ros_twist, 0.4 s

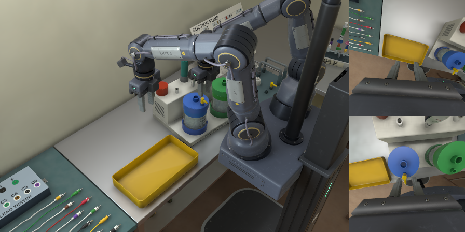R 323 98 239, 0 0 -100, -9 -100 0, 28. L 350 378 324, -1 0 -100, 17 -99 0, 39. Base. Camera -383 999 1121, 52 -54 -66, -72 -70 0

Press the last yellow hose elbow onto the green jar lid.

right_twist: {linear: {x: -0.013, y: -0.200, z: 0.010}, angular: {x: 0.00, y: 0.00, z: 0.07}}
right_gripper: {position: 0.028}
left_twist: {linear: {x: 0.000, y: 0.000, z: 0.000}, angular: {x: 0.00, y: 0.00, z: 0.00}}
left_gripper: {position: 0.039}
cmd_vel: {linear: {x: 0.000, y: 0.000}, angular: {z: 0.000}}
